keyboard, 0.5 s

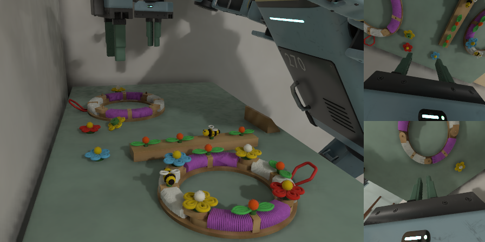R -87 109 1048, -1 100 0, -93 -1 36, 12. L -142 98 715, -1 100 0, 44 0 -90, 60. Base. Camera 305, 1 33 94, 100 -2 0

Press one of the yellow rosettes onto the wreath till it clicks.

R> d6 r5 w7 L> a26 f96 w59 q3
